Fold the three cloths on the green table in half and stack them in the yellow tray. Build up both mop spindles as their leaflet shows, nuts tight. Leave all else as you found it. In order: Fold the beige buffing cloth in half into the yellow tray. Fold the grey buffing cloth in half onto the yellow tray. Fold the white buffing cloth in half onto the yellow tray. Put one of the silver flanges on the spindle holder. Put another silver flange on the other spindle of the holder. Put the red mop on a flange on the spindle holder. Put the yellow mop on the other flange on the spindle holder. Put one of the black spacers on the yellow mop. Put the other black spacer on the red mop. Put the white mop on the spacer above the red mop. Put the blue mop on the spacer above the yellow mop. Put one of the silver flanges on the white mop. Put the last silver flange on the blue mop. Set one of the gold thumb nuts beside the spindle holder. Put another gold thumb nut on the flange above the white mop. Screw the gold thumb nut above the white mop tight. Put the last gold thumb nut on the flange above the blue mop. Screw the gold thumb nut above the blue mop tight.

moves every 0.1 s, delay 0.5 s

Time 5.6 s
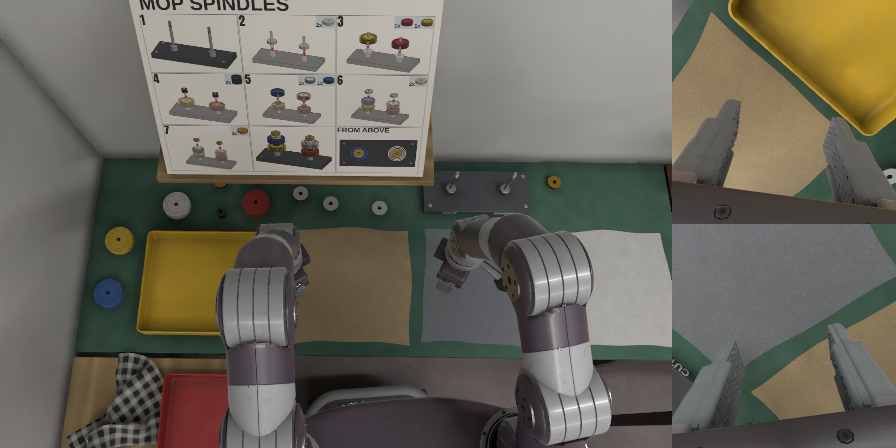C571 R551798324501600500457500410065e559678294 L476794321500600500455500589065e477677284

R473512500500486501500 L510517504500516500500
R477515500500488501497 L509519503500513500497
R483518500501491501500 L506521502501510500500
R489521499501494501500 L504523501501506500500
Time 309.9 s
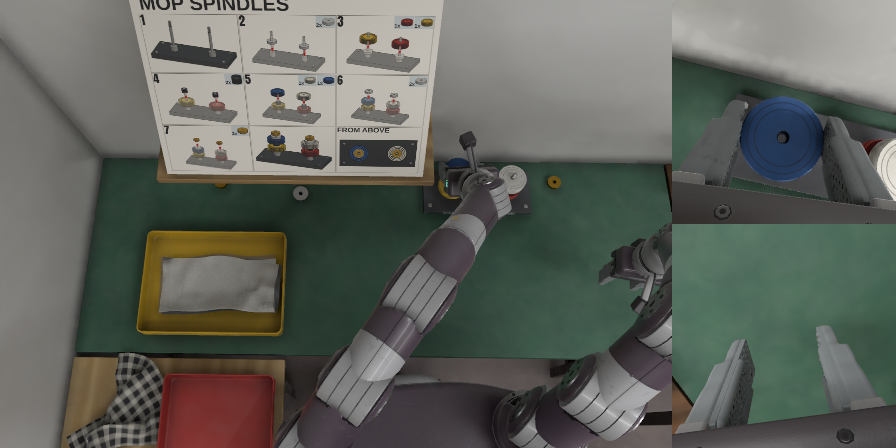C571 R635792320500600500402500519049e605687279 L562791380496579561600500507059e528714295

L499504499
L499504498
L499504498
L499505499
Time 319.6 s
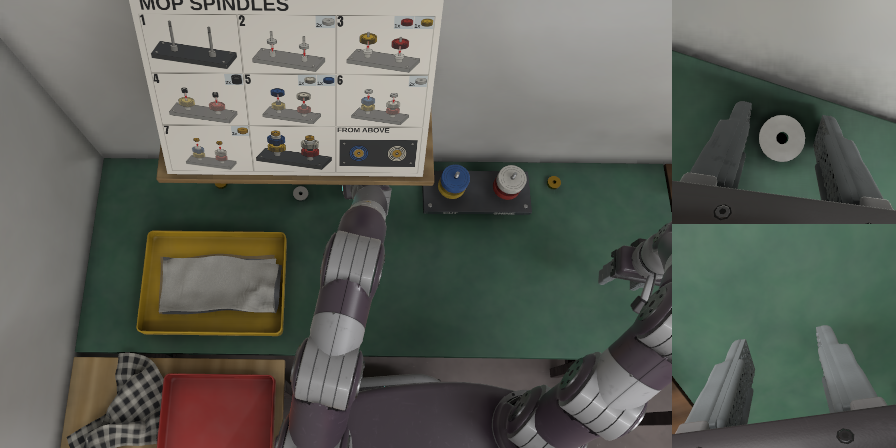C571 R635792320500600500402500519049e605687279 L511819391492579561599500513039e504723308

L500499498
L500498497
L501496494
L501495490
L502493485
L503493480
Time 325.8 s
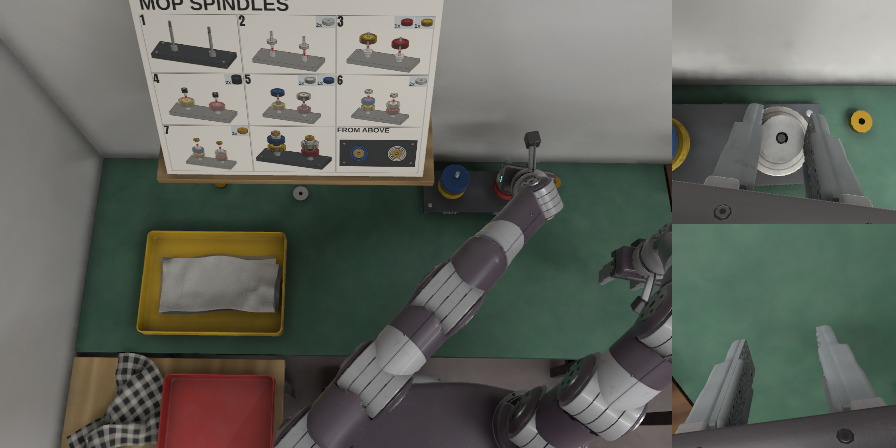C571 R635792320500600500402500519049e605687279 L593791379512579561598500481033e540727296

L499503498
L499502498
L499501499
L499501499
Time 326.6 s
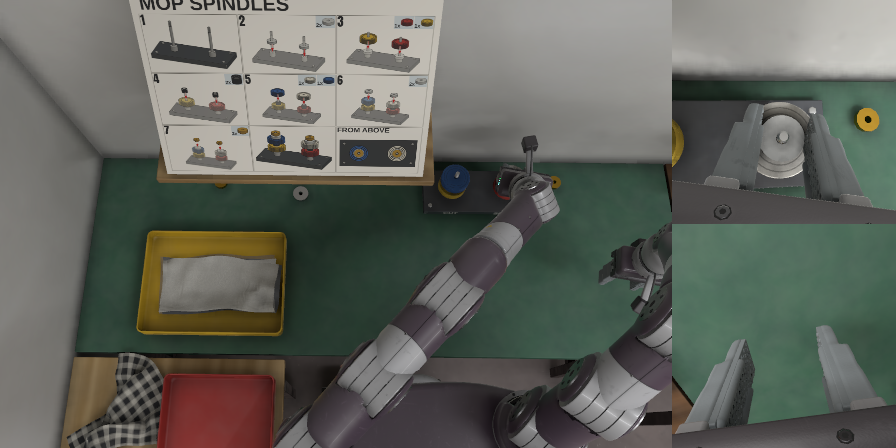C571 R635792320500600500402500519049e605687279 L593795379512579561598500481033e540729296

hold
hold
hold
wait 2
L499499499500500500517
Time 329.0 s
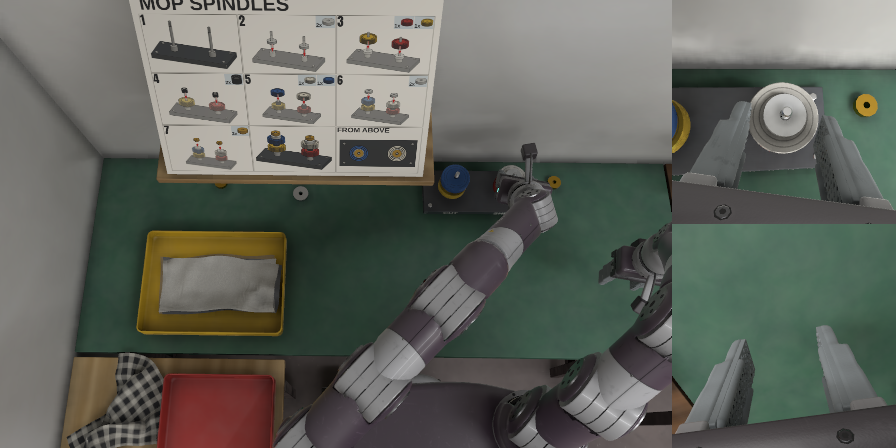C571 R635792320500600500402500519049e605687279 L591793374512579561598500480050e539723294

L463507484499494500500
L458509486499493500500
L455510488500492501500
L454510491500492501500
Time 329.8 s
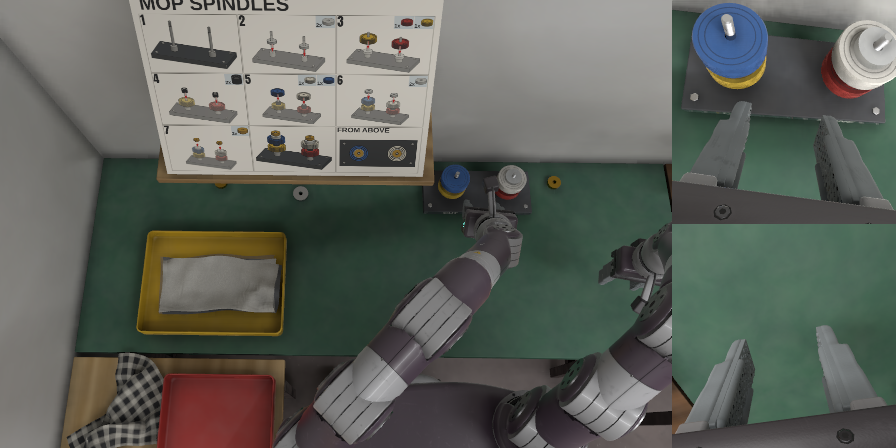C571 R635792320500600500402500519049e605687279 L569798359506579561600499492050e529708285

L451506501500492501500
L451506501500492500500
L451506501500492500500
L451506501500492501500
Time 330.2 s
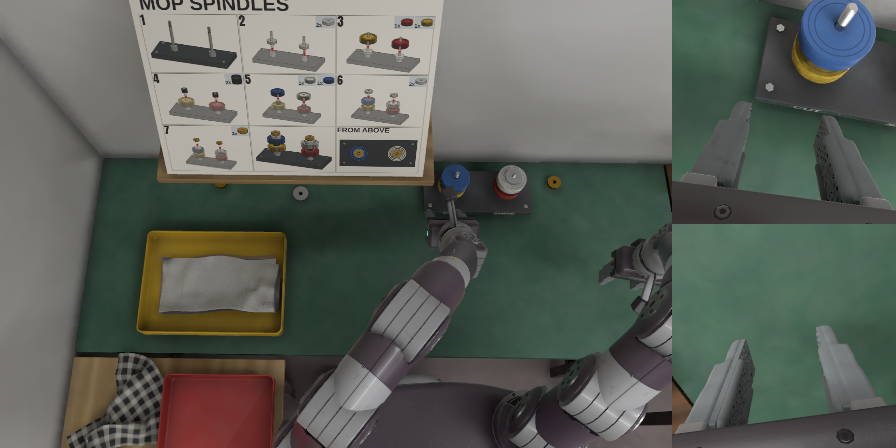C571 R635792320500600500402500519049e605687279 L552801357500579562600499501050e523706284

L452506502500492501500
L453506502500492500500
L457505504500493500500
L460505506500494501500
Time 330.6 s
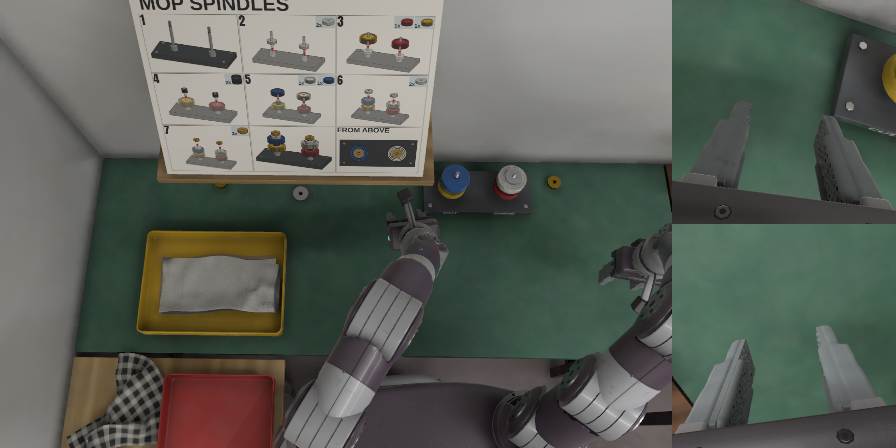C571 R635792320500600500402500519049e605687279 L529805358492579561599499514050e512706284

L466505509500494501500
L470506511500495500500
L472506513501496500500
L473505514501496500500
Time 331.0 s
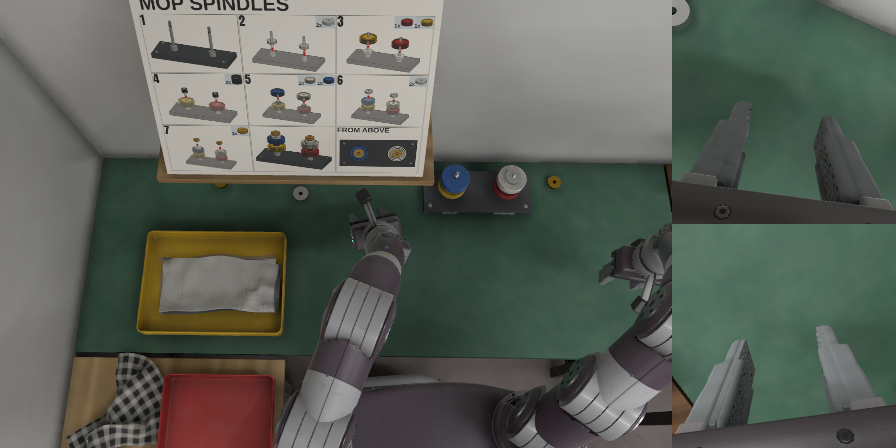C571 R635792320500600500402500519049e605687279 L512807359487579559597499523050e506706285

L474504514500496501500
L475504515500496501500
L476505514501496500500
L478505513501496500500
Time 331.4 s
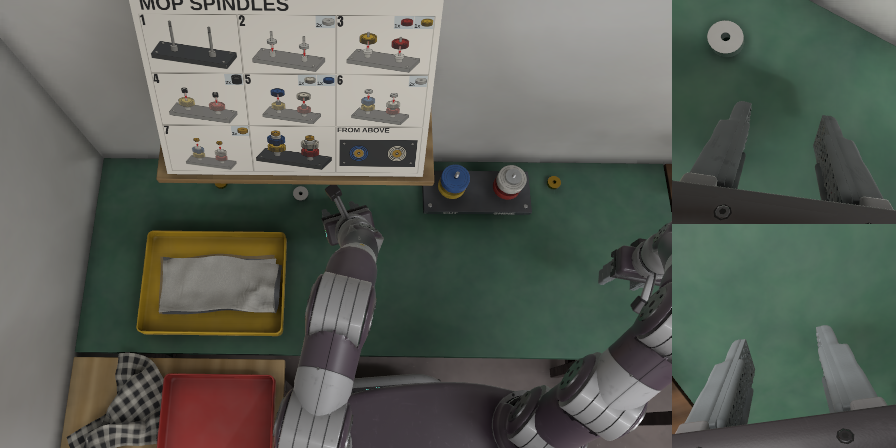C571 R635792320500600500402500519049e605687279 L498810364482579558595499530050e500709288

L481504511500497500500
L484502509500498500500
L489501506
L493500503501499500500
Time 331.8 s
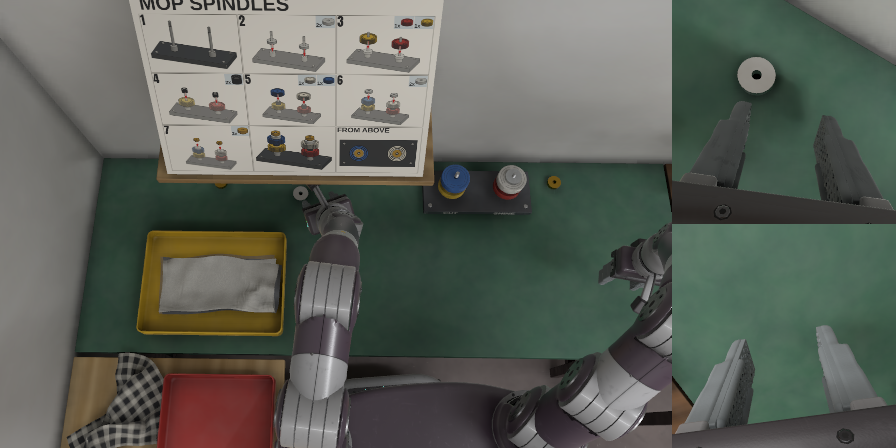C571 R635792320500600500402500519049e605687279 L487812370478579557593500536050e495712294

hold
L499499500
hold
hold
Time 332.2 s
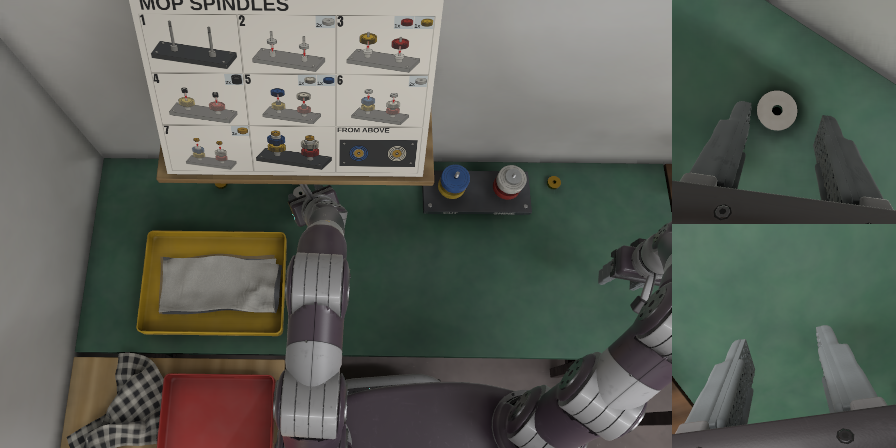C571 R635792320500600500402500519049e605687279 L479814375476579556592500539050e491715299

L499500500
L498502502
L497503505
L496504506
L495505506
L496505506
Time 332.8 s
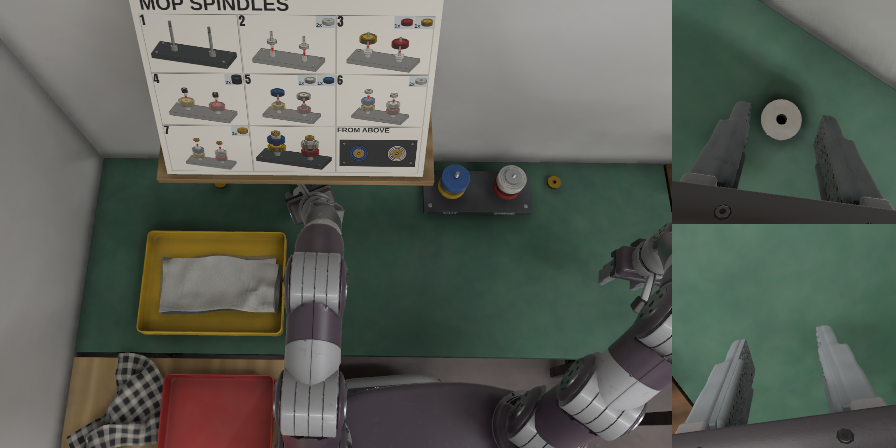C571 R635792320500600500402500519049e605687279 L479814376476579556592500540050e491716299

L497504503
L499503501
hold
hold
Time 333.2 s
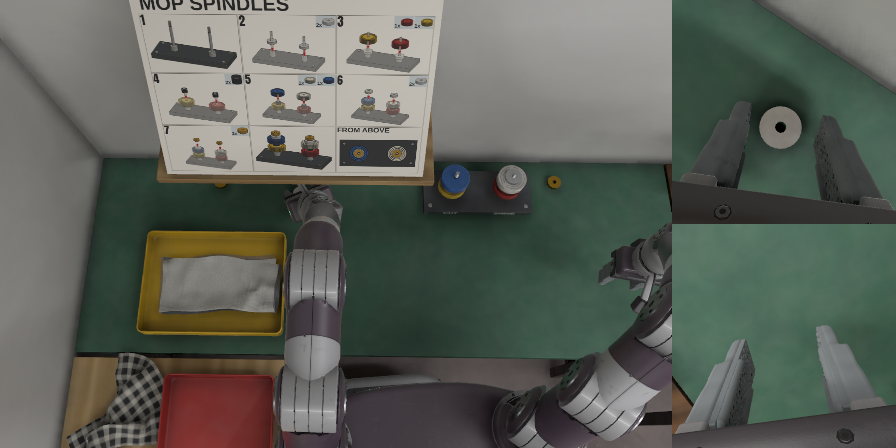C571 R635792320500600500402500519049e605687279 L478816378476579556592500540050e490717301

L499499499
hold
hold
L499500499
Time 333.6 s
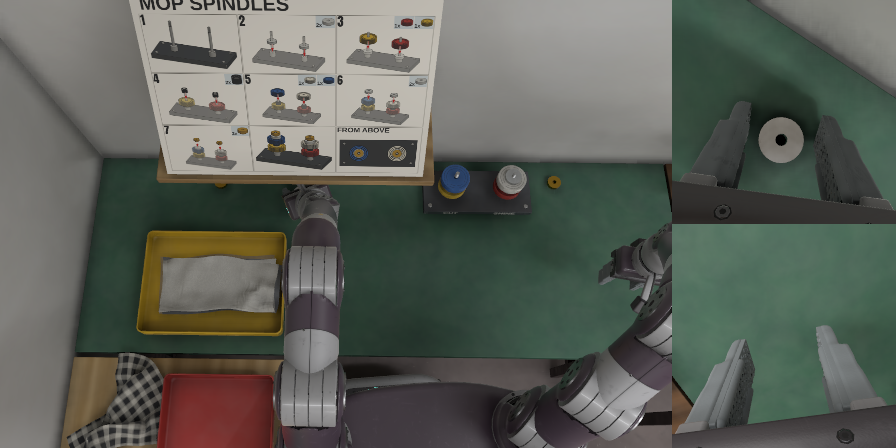C571 R635792320500600500402500519049e605687279 L477818380476579556592500540050e490720302

L500501499
L500501499
L500501499
L499501499
L499502499
L499499499
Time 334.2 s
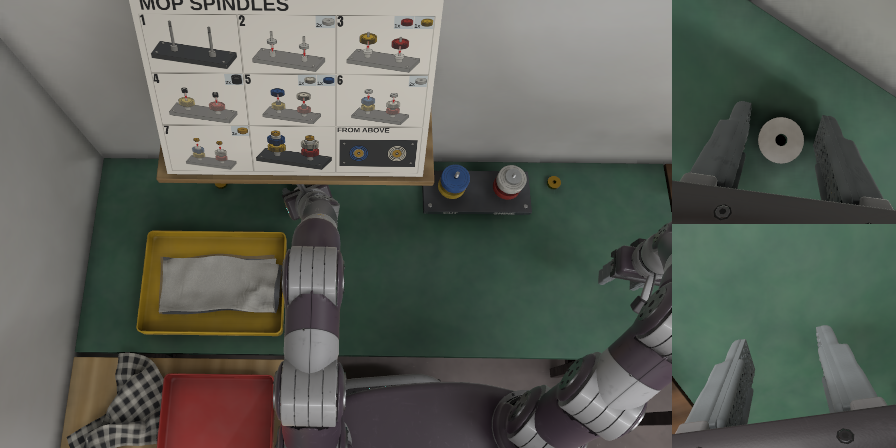C571 R635792320500600500402500519049e605687279 L477818380476579556592500540050e490720302

hold
hold
hold
hold
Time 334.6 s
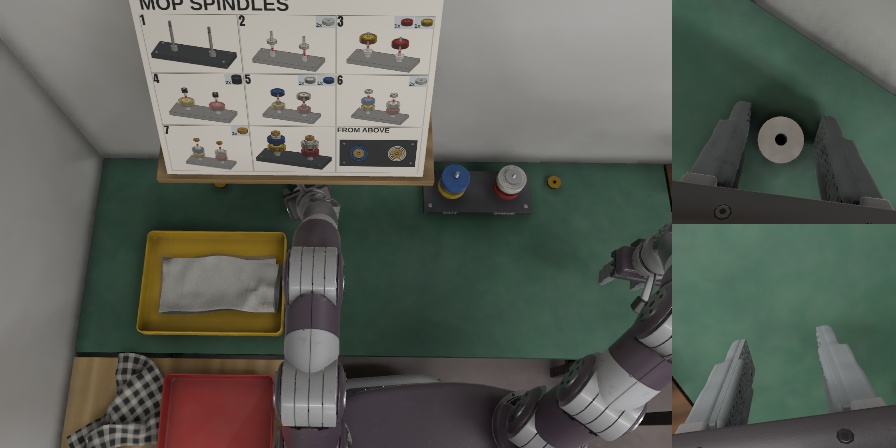C571 R635792320500600500402500519049e605687279 L477819380476579557592500540050e490721302

hold
hold
L500498499500500500460
L500498499500500500460
L499499499500500500465
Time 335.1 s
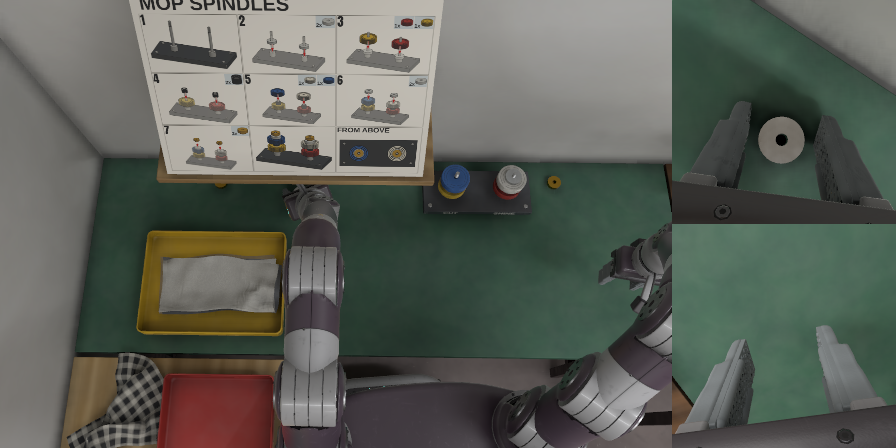C571 R635792320500600500402500519049e605687279 L477819380476579556592500540050e490720302

hold
hold
hold
L500498499
L501497499
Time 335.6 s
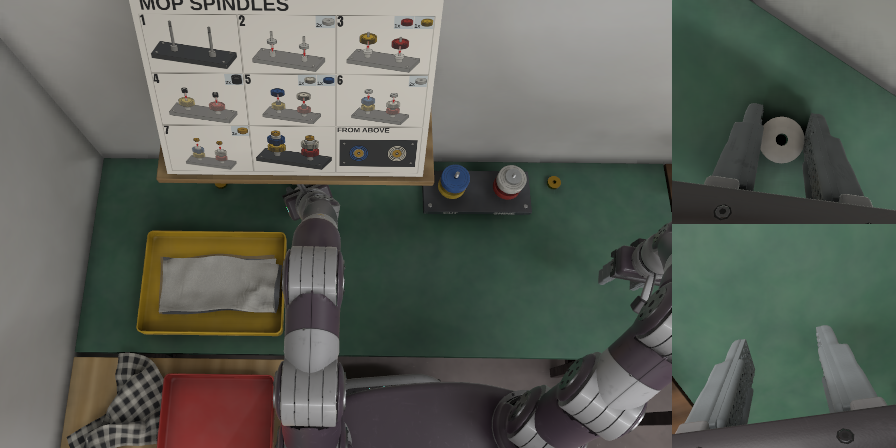C571 R635792320500600500402500519049e605687279 L477819380476579556592500540033e490720302

L503495497
L506494495
L511492493500501500500
L516491492500502500500
L522491489500503500500
L527492488500504500500
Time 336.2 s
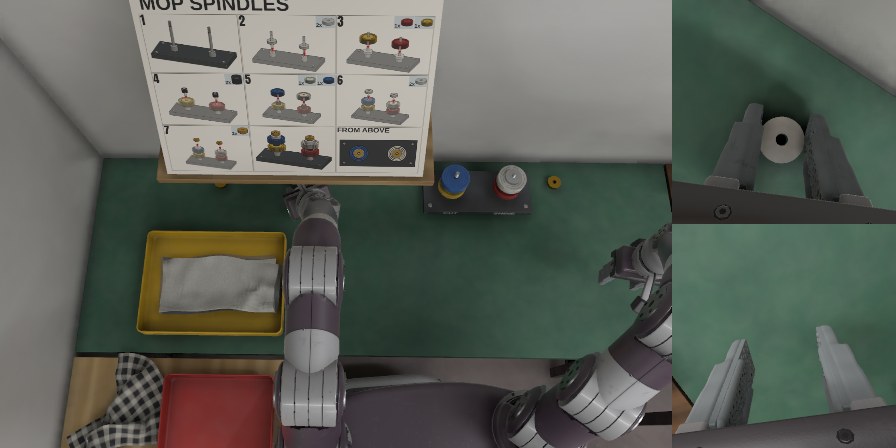C571 R635792320500600500402500519049e605687279 L477818380476579556592500540033e490720302

L531493486500505500500
L533493486500505500500
L534493486500505500500
L535492487500506500500
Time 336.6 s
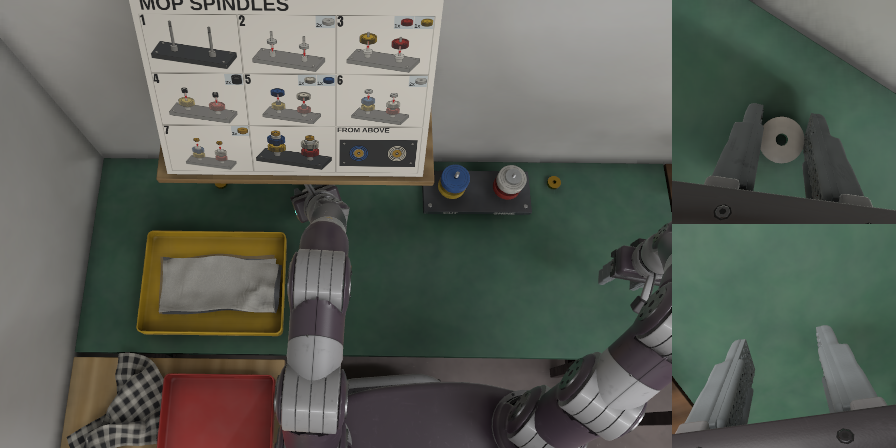C571 R635792320500600500402500519049e605687279 L484814377477579557593500538033e494716299

L537493487499506500500
L539492487500506500500
L541492487500506499500
L542491488500507499500
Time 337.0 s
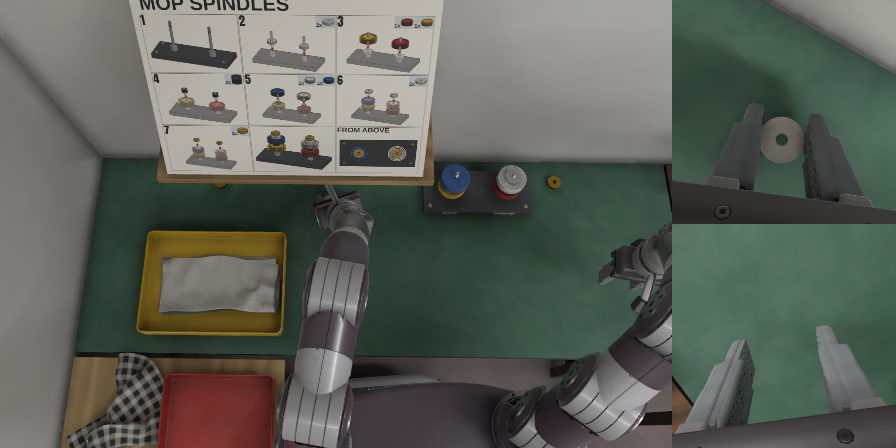C571 R635792320500600500402500519049e605687279 L498812371481578559595500531033e500713294

L542491489500507499500
L541492491500506500500
L540492494500505500500
L539491496500504500500
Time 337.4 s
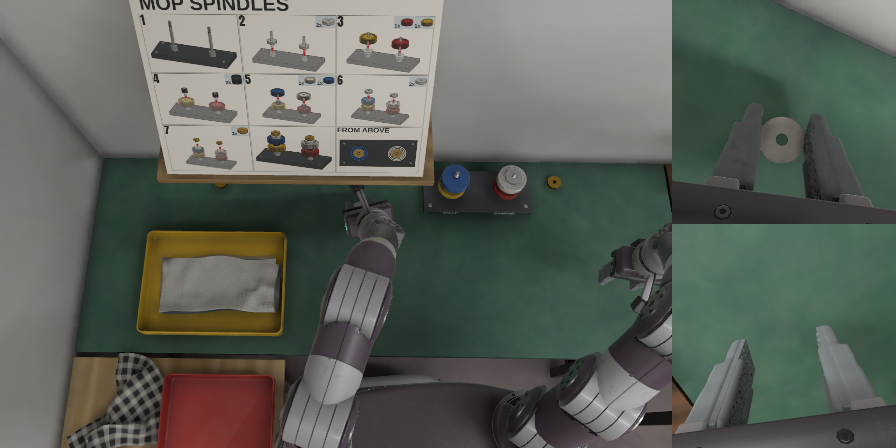C571 R635792320500600500402500519049e605687279 L512809366485578560597501524033e505710291

L537491497500504499500
L536491499500503499500
L536491500500503499500
L534491500500503500500
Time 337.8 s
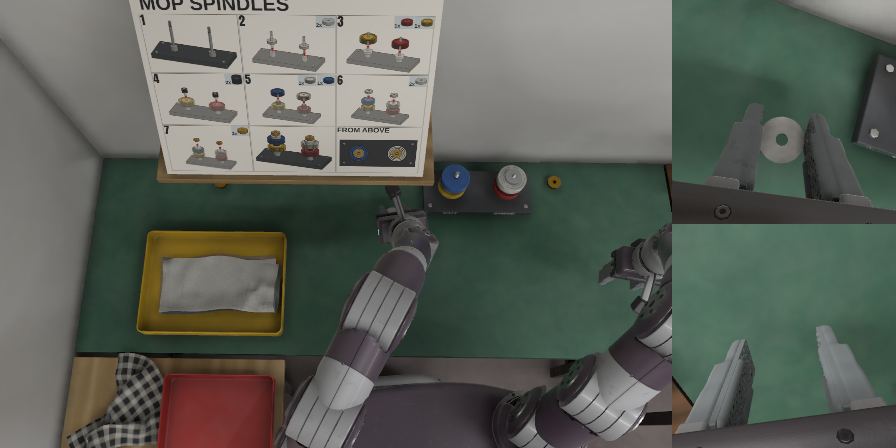C571 R635792320500600500402500519049e605687279 L530806362490579561599501515033e513708288

L531489502
L526487503500502500500
L521483505
L515480508
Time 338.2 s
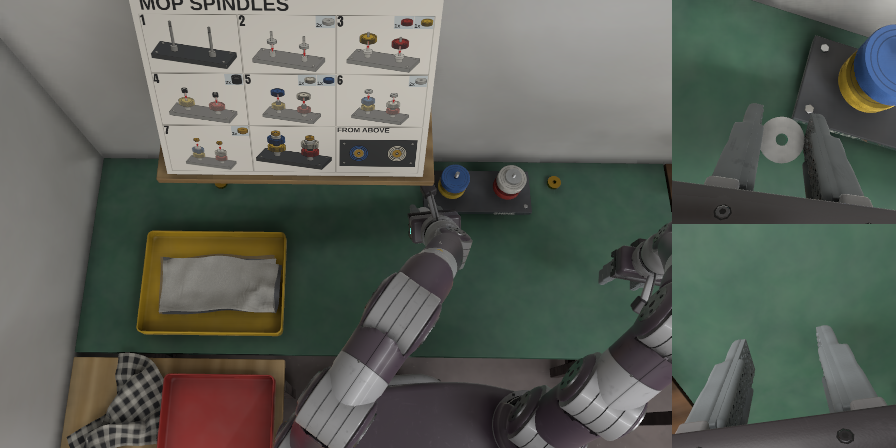C571 R635792320500600500402500519049e605687279 L548802361494579561600500510033e522708287

L509479511500501499500
L505479513
L501482515
L499485518501500500500
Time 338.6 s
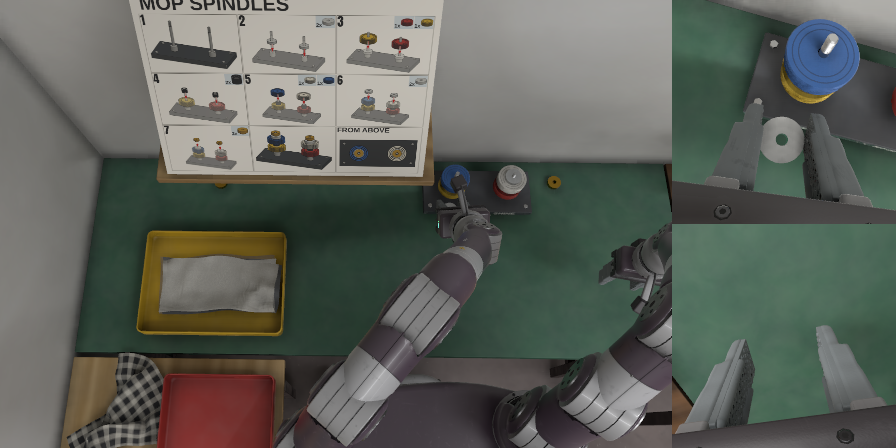C571 R635792320500600500402500519049e605687279 L559798362495579561600501507033e527708287

L498491519
L498495520
L497499518
L497500515
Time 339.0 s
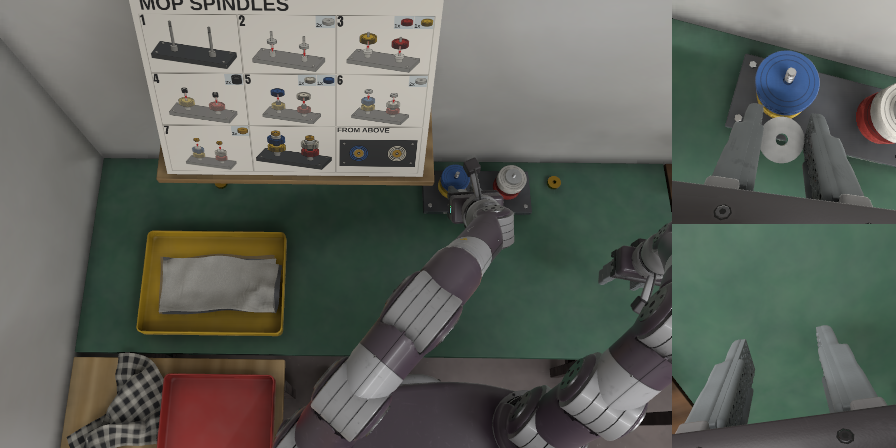C571 R635792320500600500402500519049e605687279 L563789368496579561600500506033e527707288

L498500511
L499500507
L499501503
L499500501
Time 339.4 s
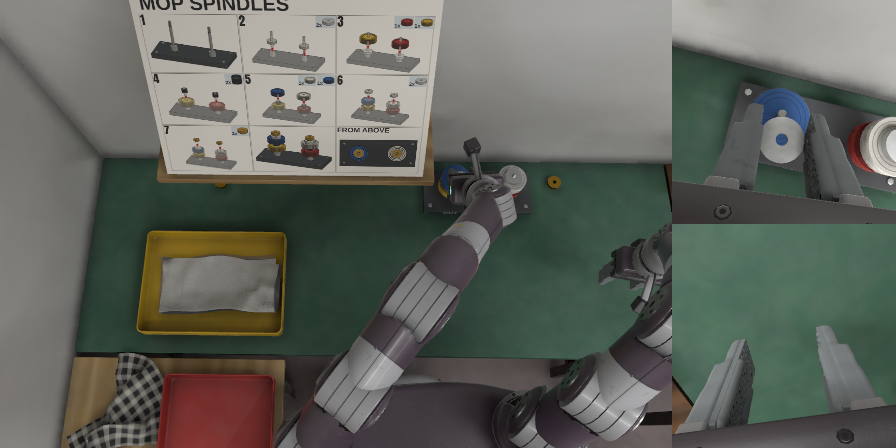C571 R635792320500600500402500519049e605687279 L562787375496579561600500507033e527709291

hold
hold
hold
hold
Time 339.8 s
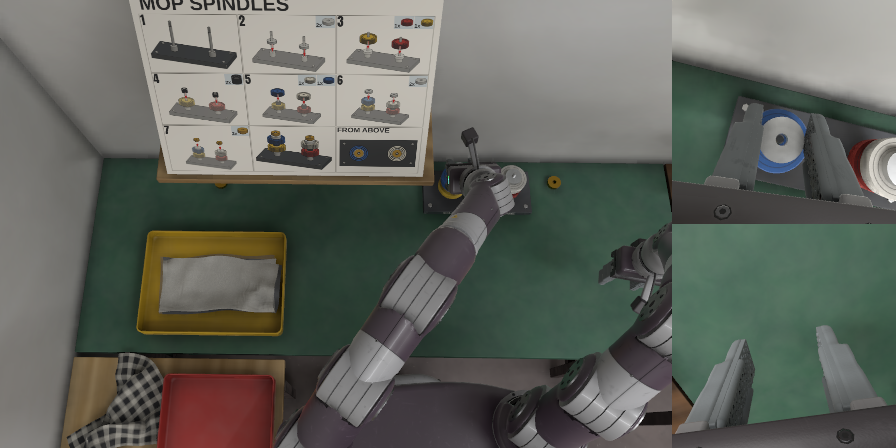C571 R635792320500600500402500519049e605687279 L562787380496579561600500506033e527712294

L499499498
L499500498
L499501498
L499502499
L499502499
L499502499
L499502499
L499502499
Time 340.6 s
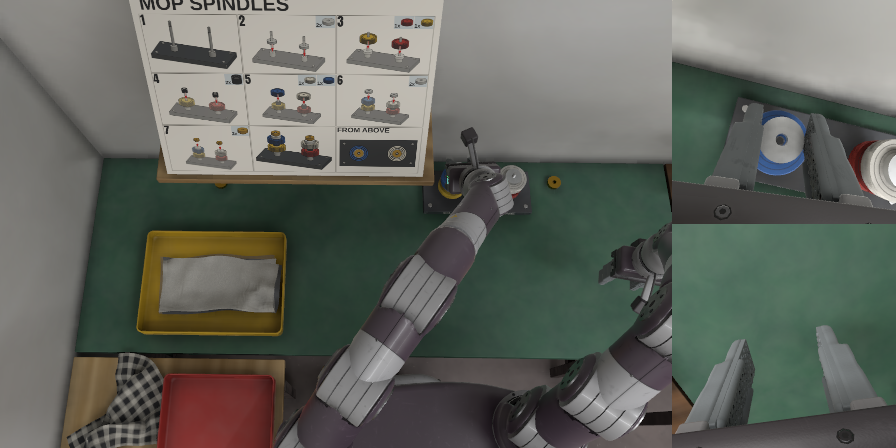C571 R635792320500600500402500519049e605687279 L562788380496579561600500506033e527712294

L499501499
L499502498
L499502498
L499503499
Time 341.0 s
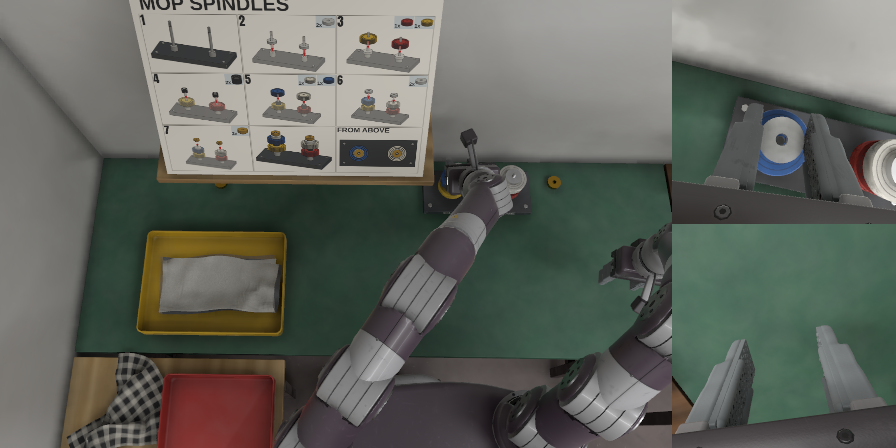C571 R635792320500600500402500519049e605687279 L562789380496579561600500506033e527713295

L499504499
L499505499
L499504499
L499504499
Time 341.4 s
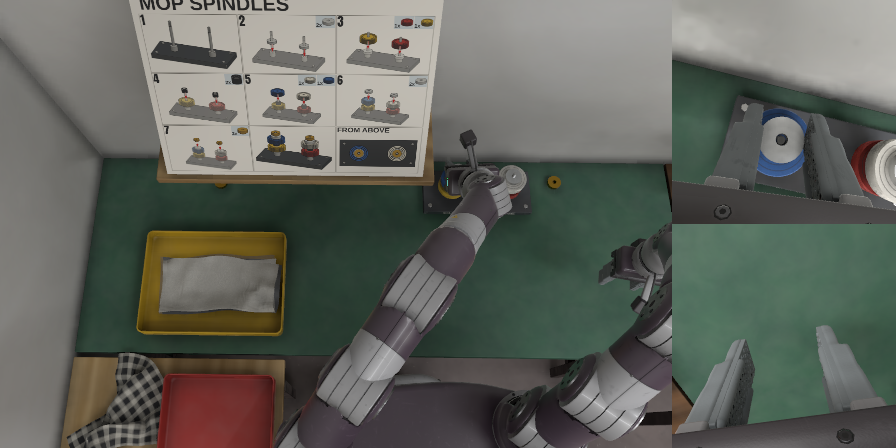C571 R635792320500600500402500519049e605687279 L562790380496579561600500506033e528713295

L499504499
L499504499
L499503499
L499502499
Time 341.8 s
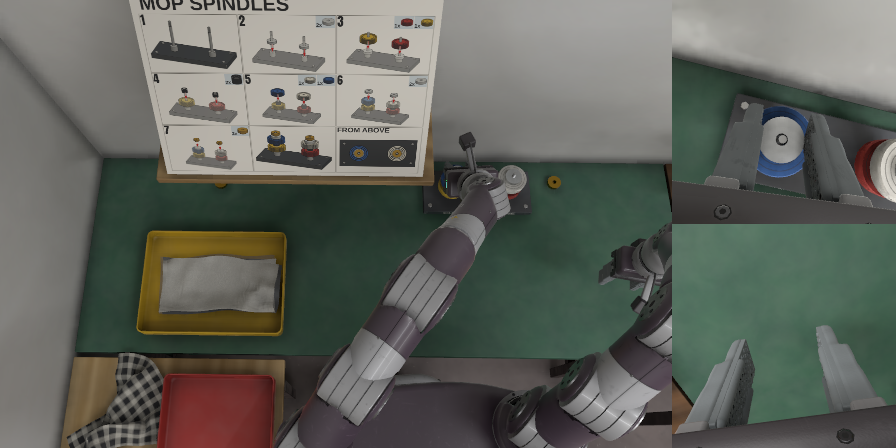C571 R635792320500600500402500519049e605687279 L562792380496579561600500506033e528714295

L499501499
L499501499
L499501499
L499502499
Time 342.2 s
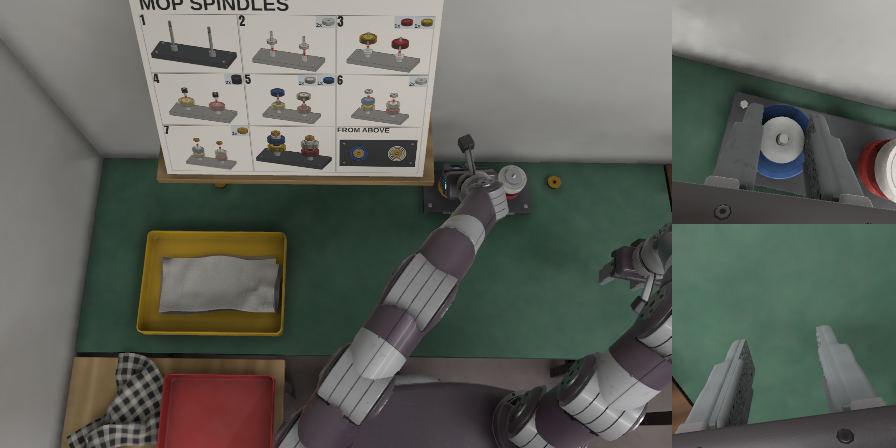C571 R635792320500600500402500519049e605687279 L562795380496579561600500506033e528716296

L499503499
L499499499
hold
hold
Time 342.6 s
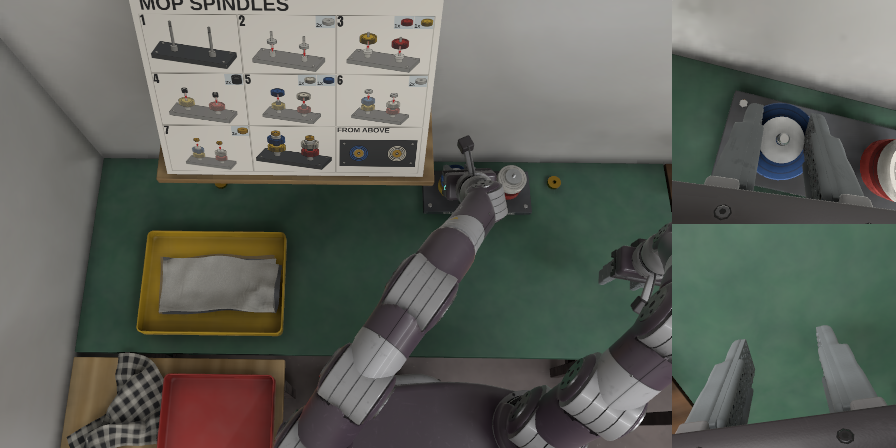C571 R635792320500600500402500519049e605687279 L562795380496579562600500506033e528716296

hold
hold
hold
L499499499500500500517
hold
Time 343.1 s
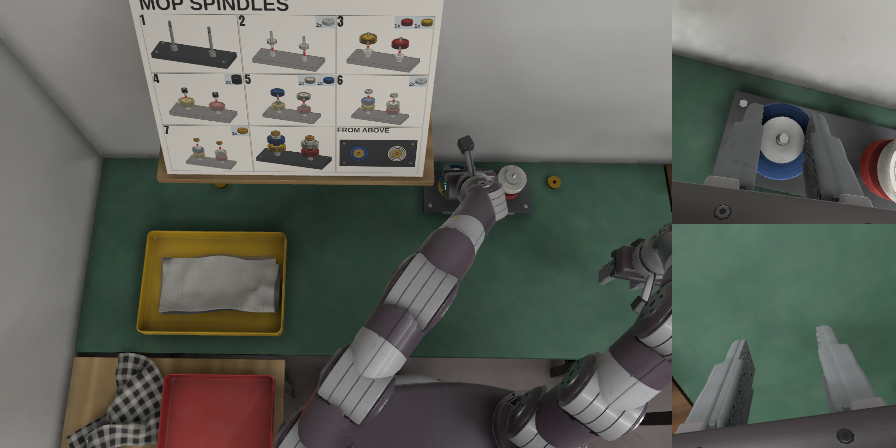C571 R635792320500600500402500519049e605687279 L562795380496579561600500506033e528716296

hold
hold
hold
hold
L499499498
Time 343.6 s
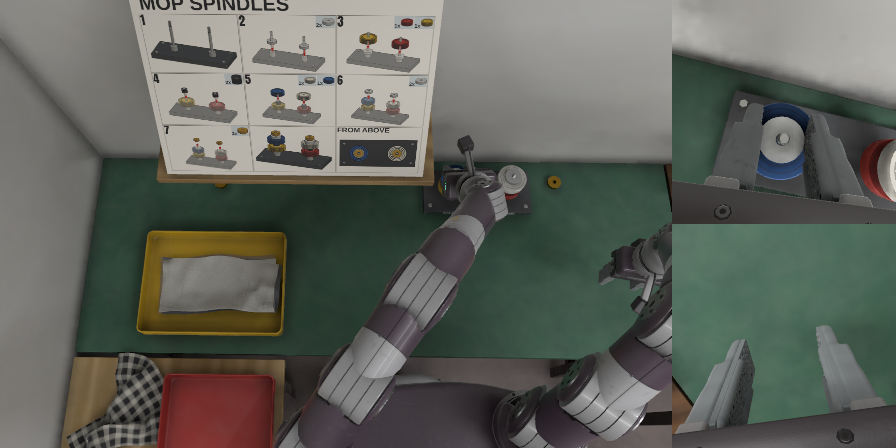C571 R635792320500600500402500519049e605687279 L562795380496579561600500506050e528716296

L499498497
L500496494
L500496491
L500497488
L500498485500499500500
L500499481
L500501478
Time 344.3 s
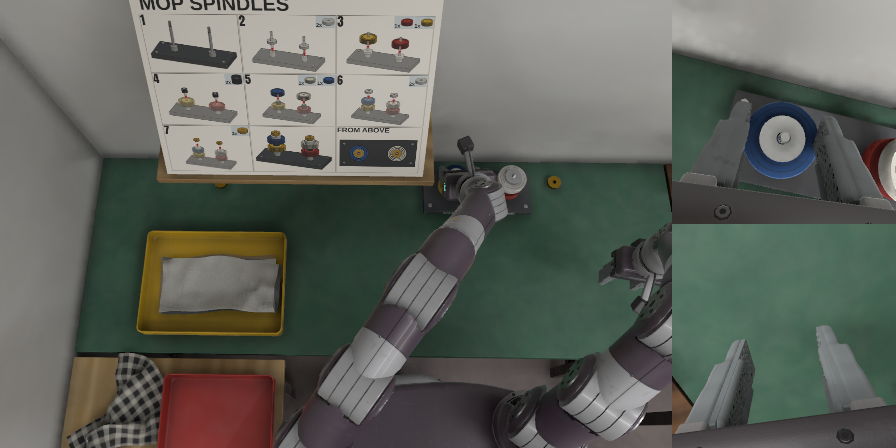C571 R635792320500600500402500519049e605687279 L562795380496579561600500506050e528716296

L498504476
L494505477
L488506478500499500500
L481507480500498500500
